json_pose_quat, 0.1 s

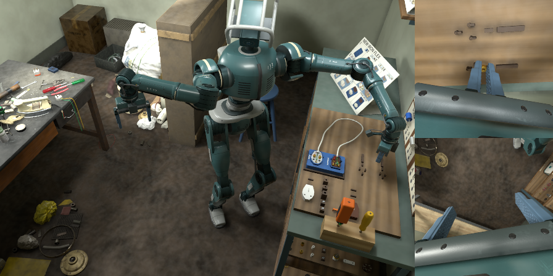R 164 -571 345, 0 0 -100, 0 100 0, 110. L 531 455 96, 2 0 -100, -55 83 -1, 10. Base. Camera 1252 -659 1253, -68 25 -69, 35 94 0
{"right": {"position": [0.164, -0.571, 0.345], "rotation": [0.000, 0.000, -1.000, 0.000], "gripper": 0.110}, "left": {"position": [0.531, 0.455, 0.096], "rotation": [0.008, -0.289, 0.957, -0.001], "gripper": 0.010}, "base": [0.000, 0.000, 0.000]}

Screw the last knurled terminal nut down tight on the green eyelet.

{"left": {"position": [0.521, 0.435, 0.105], "rotation": [0.005, -0.462, 0.887, -0.003], "gripper": 0.007}}
